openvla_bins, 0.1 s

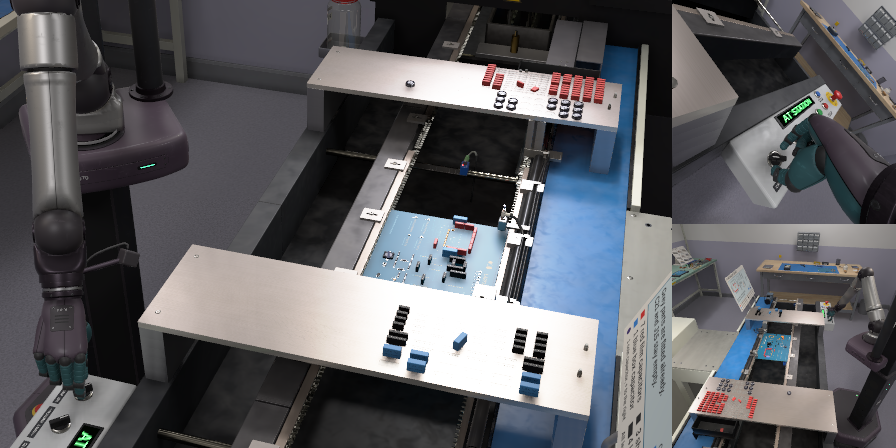R -390 243 1477, -1 82 57, 12 56 -82, 16, tips 15 25 124, 15 68 126, 6 44 74, -10 40 66, -21 39 60. Base. Camera 1196, 1 -82 -57

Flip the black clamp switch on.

128 128 128 128 128 128 42 128 128 128 128 128 128 128 128 128 128 128 128 128 128 128 128 128 128
